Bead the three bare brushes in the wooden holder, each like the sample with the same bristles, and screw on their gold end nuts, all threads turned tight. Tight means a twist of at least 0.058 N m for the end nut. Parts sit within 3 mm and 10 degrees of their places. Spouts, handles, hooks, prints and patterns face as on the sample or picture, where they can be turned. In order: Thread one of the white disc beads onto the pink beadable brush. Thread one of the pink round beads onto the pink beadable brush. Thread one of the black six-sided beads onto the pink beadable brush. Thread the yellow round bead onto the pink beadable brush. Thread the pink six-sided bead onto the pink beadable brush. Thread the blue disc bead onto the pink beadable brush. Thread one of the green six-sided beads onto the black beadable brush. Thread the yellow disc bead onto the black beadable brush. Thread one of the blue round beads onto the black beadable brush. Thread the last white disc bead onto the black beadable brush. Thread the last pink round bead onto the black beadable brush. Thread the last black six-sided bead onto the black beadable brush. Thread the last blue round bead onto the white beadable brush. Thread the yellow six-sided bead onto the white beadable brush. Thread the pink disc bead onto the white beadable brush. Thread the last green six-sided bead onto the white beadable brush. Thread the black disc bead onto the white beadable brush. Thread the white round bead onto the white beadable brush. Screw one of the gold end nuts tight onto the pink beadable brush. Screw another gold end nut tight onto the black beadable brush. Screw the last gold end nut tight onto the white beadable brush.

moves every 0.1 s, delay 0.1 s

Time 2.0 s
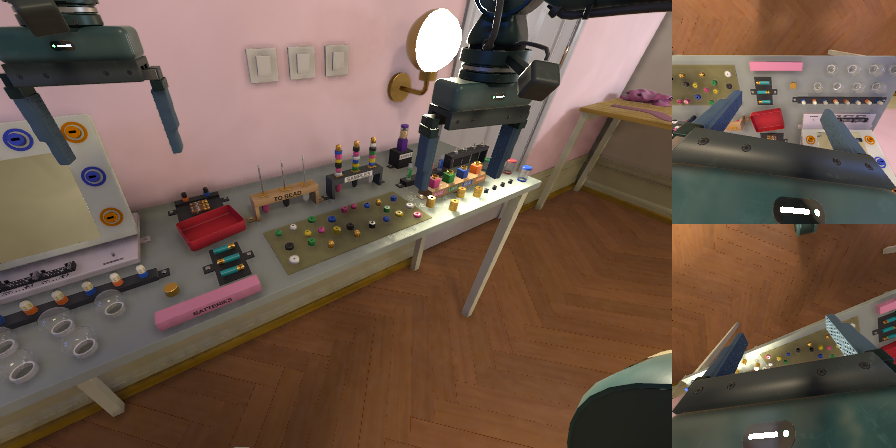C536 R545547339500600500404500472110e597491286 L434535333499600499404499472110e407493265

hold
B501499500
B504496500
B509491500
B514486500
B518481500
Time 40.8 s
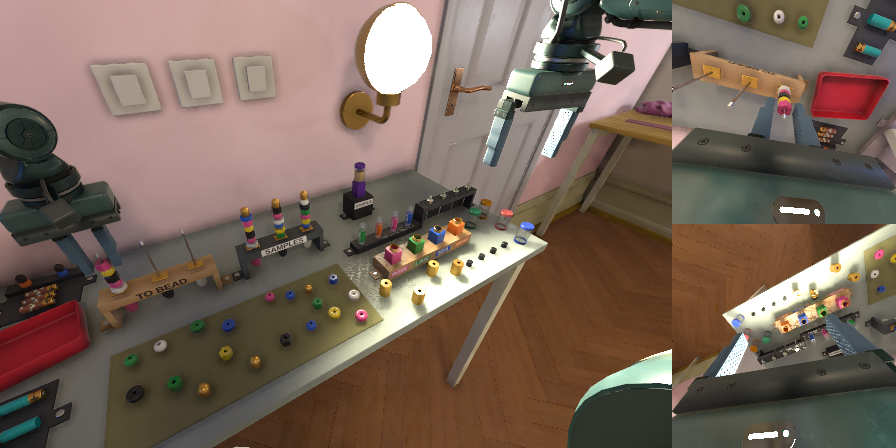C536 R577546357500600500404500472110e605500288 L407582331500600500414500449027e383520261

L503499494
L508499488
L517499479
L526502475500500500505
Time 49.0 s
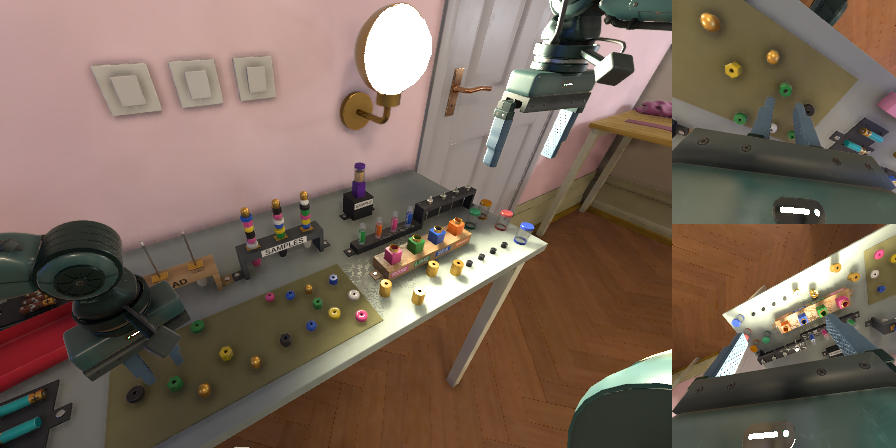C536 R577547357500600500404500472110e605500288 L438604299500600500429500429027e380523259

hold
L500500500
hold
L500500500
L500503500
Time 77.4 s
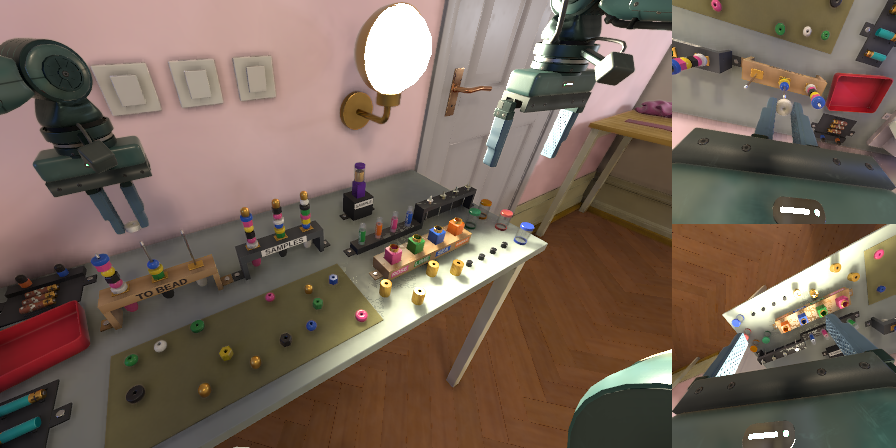C536 R577547357500600500404500472110e605500288 L420568339500600500414500449022e391518270

hold
L500506500500499500500
L500511499
L500515499
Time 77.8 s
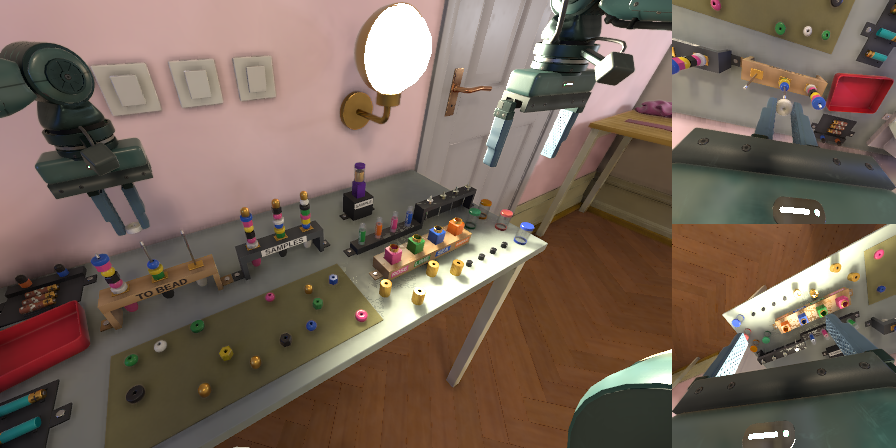C536 R577547357500600500404500472110e604500288 L420569339500600500414500449022e391518270

L500515500
L500515500
L500515500
L500520500
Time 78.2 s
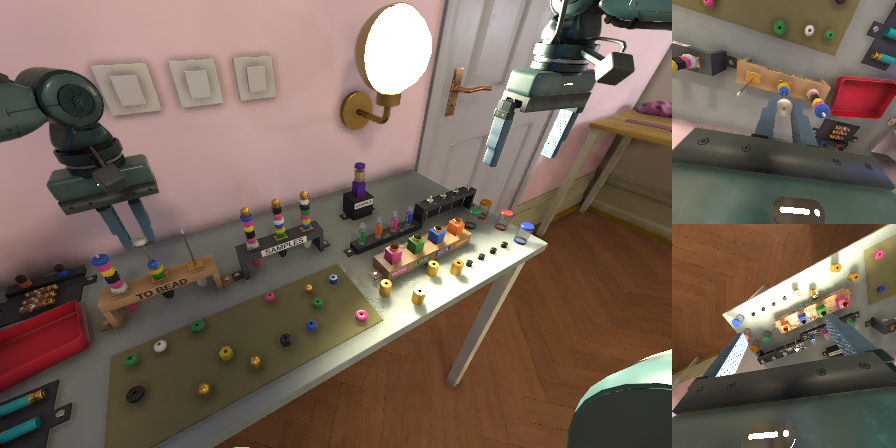C536 R577547357500600500404500472110e605500288 L420575339500600500414500449022e390521270

L500526500e499507502
L500523501e499506501
L500516500500500500510
L500507500
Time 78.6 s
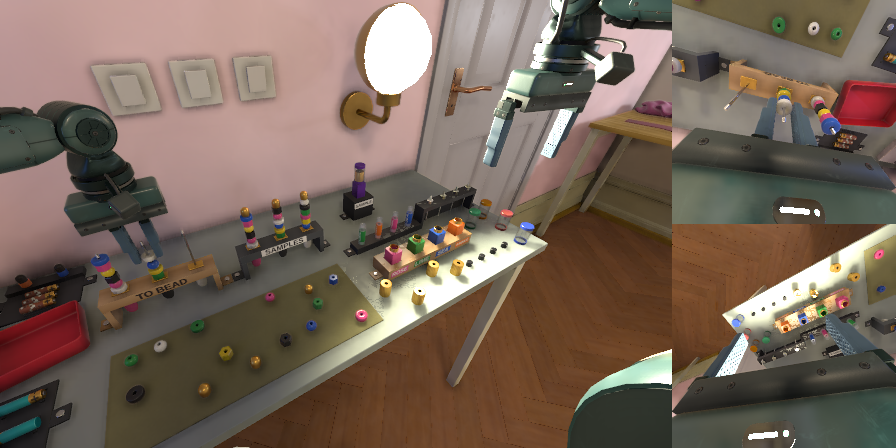C536 R577547357500600500404500472110e605500288 L420585339500600500414500449022e389525270

hold
L500500500
hold
hold
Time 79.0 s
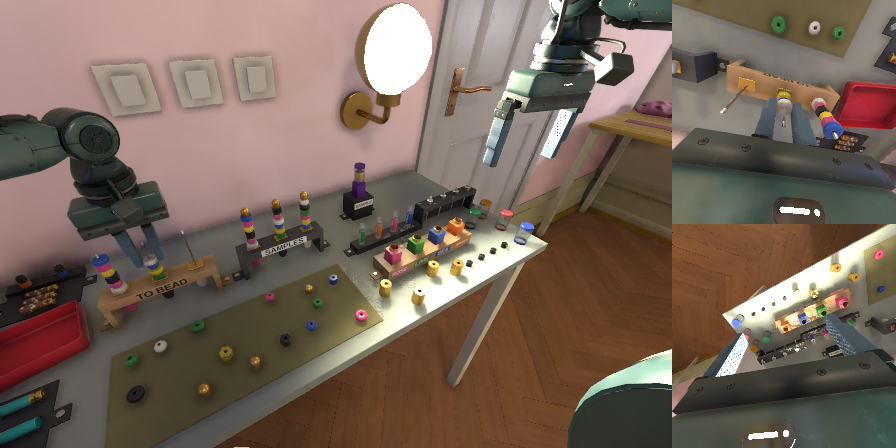C536 R577547357500600500404500472110e605500288 L420586339500600500414500449026e389525270

hold
hold
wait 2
L504499495
L509499488
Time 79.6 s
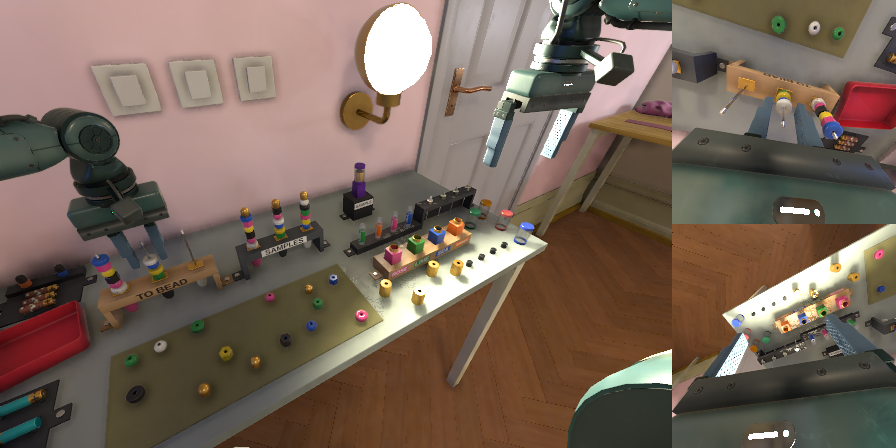C536 R577547357500600500404500472110e605500288 L420586338500600500414500449032e389525270

L518499479
L527502476500500500496
L538510487500501500500
L544518500e519503520
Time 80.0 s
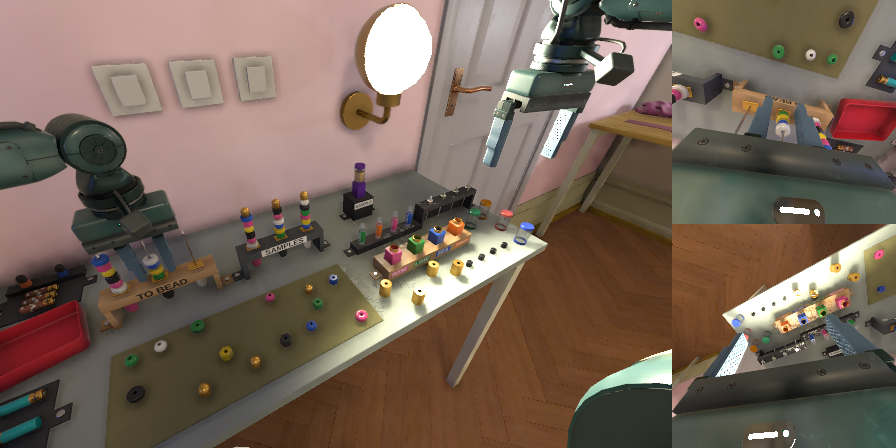C536 R577547357500600500404500472110e605500288 L429586330500600500414500449028e387524268

L547523509e527505527
L546523511500501500500
L545523511
L545523511
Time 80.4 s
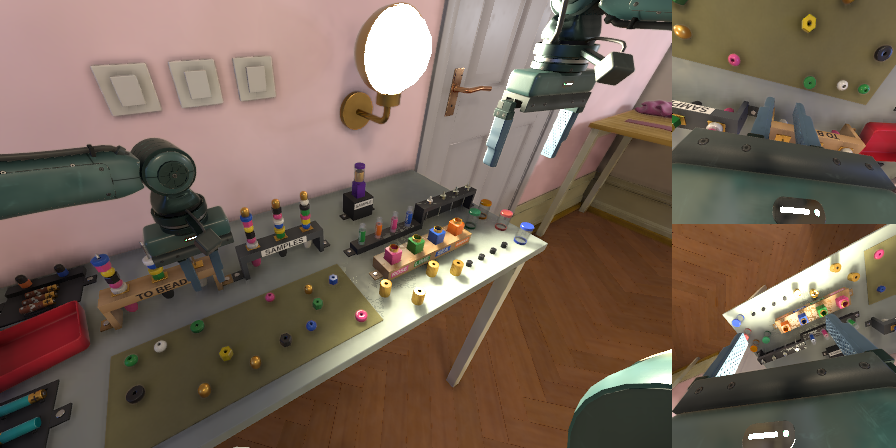C536 R577547357500600500404500472110e605500288 L447595333500600500413500450028e397526277

L543521511500501500500
L540519509e533509519
L530515507
L519510505
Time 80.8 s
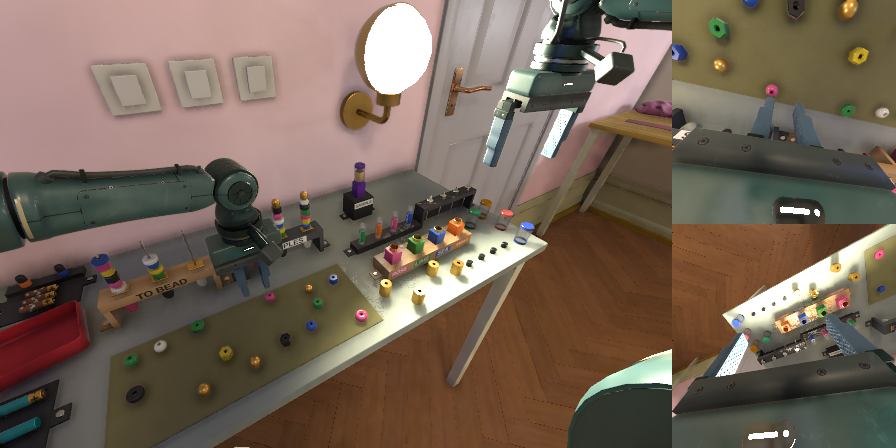C536 R577547357500600500404500472110e604500288 L465603337499600500413499451028e410531286

L509504503
hold
hold
hold
hold
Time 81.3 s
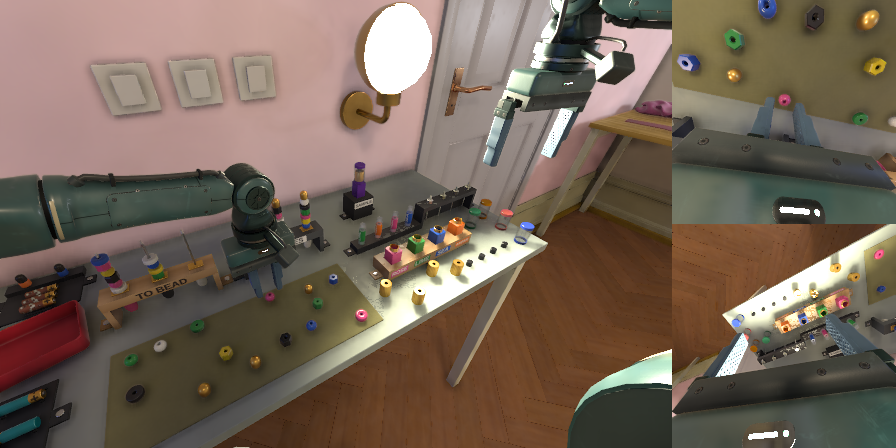C536 R577546357500600500404500472110e604500288 L468605338500600500413500451028e415533288

hold
L499500500
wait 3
L500504499
L500507499
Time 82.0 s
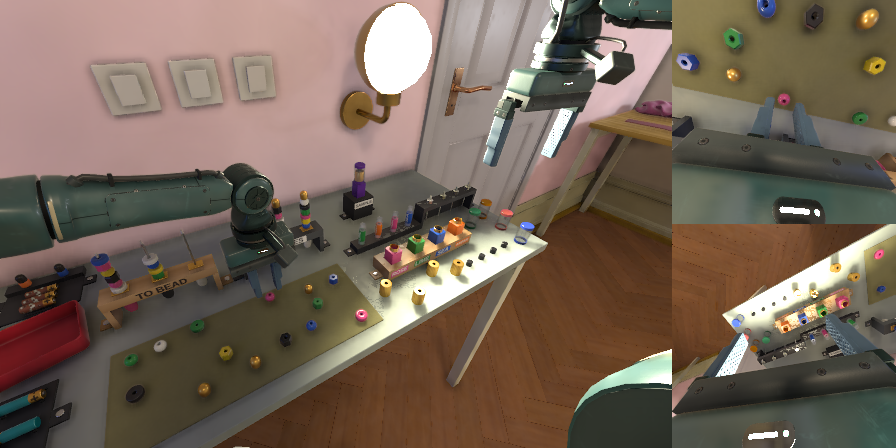C536 R577546357500600500404500472110e604500288 L468605338500600500413500451028e415533288

L500510499
L500511500
L500511500
L500509500
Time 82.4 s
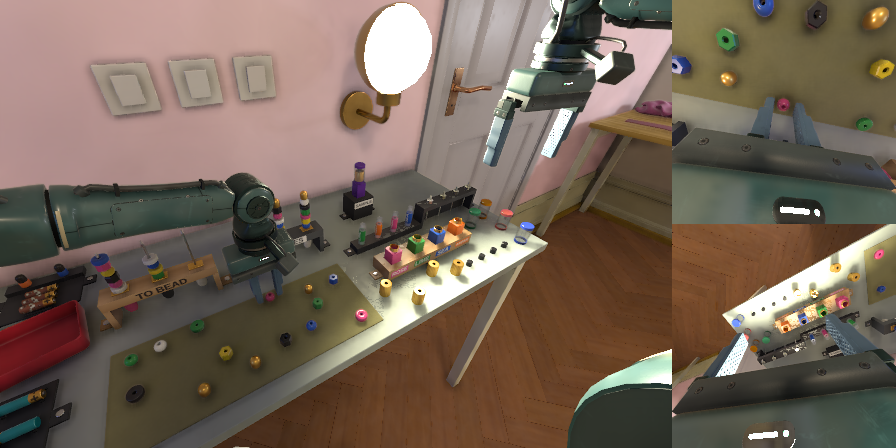C536 R577546357500600500404500472110e604500288 L468610338500600500413500451028e415535289

L500505500
hold
hold
L500500500500500499473
hold
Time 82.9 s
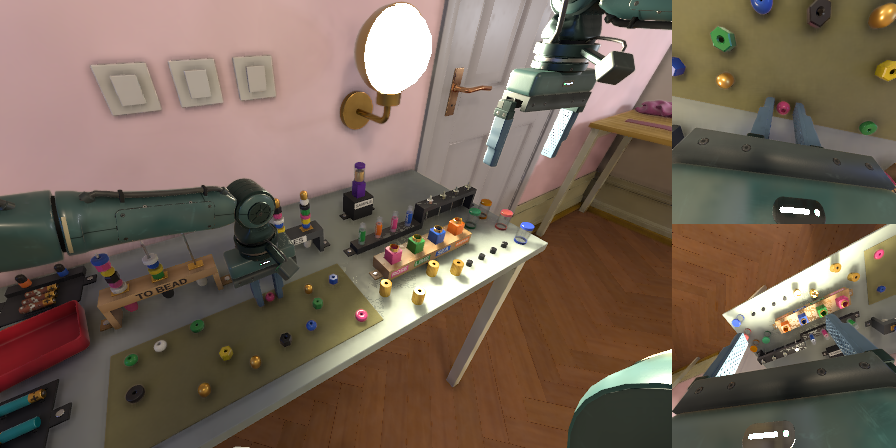C536 R577546357500600500404500472110e604500288 L468611338500600500413500451028e415536289

hold
hold
hold
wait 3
L500493500
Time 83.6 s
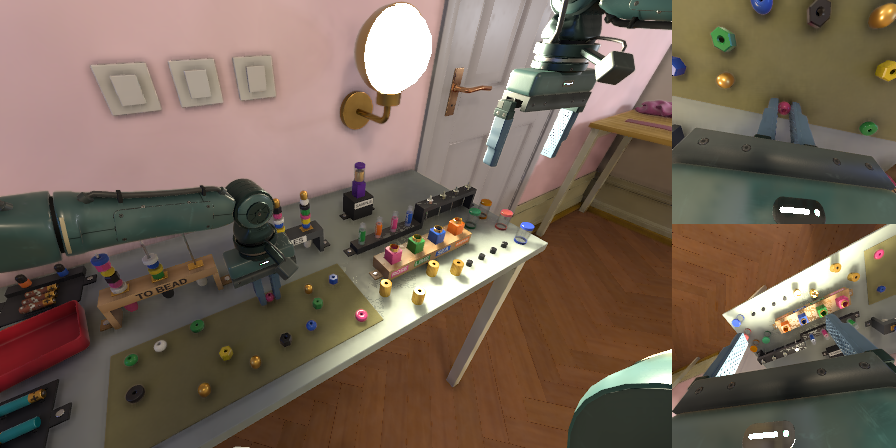C536 R577546357500600500404500472110e604500288 L468611338500600500413500451017e415536289

L499485500
L494473500
L486465500e490479493
L475461500
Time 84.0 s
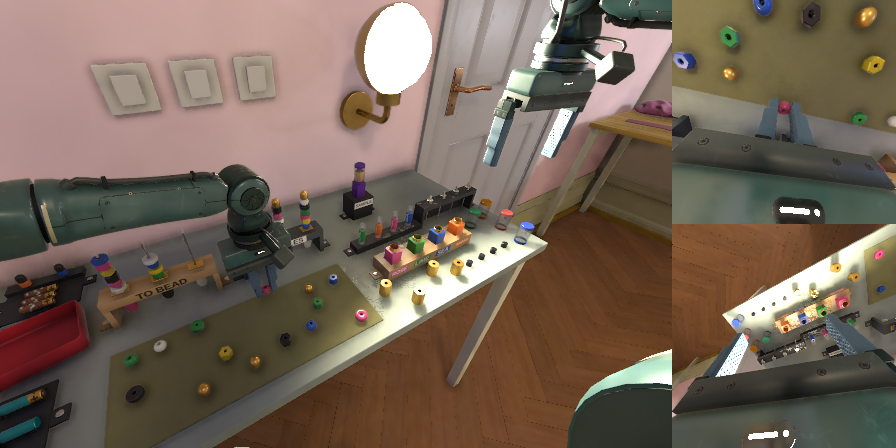C536 R577546357500600500404500472110e604500288 L466603338501600500413501451017e413533288

L466463500
L461465500499499500500
L460466500
L461467500
